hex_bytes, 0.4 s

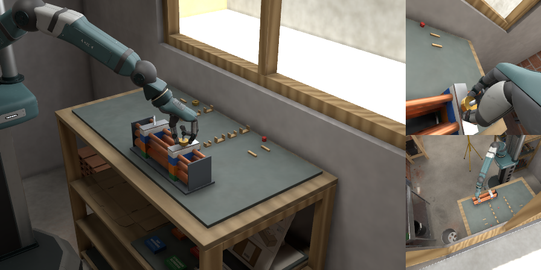R -59 708 1286, -1 100 -1, 98 1 -21, 12, tips 8 26 124, 18 62 125, 7 44 72. Base. Camera 853, 0 47 88, 100 1 0

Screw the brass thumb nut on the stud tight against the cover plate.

800800800800800800CAB7DB6D883D7D8920844800800800800800800
